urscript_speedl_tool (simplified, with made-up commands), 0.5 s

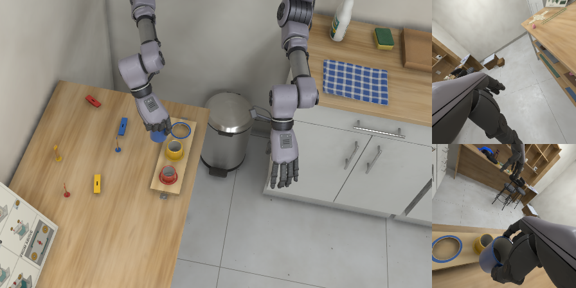R -59 1315 986, -1 100 0, 68 0 -73, 34, tips 15 12 124, 23 78 126, 5 44 64, -12 42 57, -27 39 52. L 289 1250 814, 0 100 0, -15 0 99, 96, tips 15 12 123, 26 -105 124, 5 -106 125, -16 -106 122, -40 -102 103. Base. Camera 1452, 8 81 58, 100 -10 0

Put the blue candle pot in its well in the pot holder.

right: speedl(in_tool([0.189, -0.019, 0.077, 0.00, 0.00, 0.00]), a=5)
right: rq_move(205)
right: set_thumb([0.000, 0.000, 0.000])
right: set_index([0.000, 0.000, 0.000])
right: set_middle([0.000, 0.000, 0.000])
right: set_ring([0.000, 0.000, 0.000])
right: set_little([0.000, 0.000, 0.000])
left: speedl(in_tool([0.000, 0.000, 0.000, 0.00, 0.00, 0.00]), a=5)
left: rq_move(0)
left: set_thumb([0.000, 0.000, 0.000])
left: set_index([0.000, 0.000, 0.000])
left: set_middle([0.000, 0.000, 0.000])
left: set_ring([0.000, 0.000, 0.000])
left: set_little([0.000, 0.000, 0.000])
set_base([0.000, 0.000, 0.000])
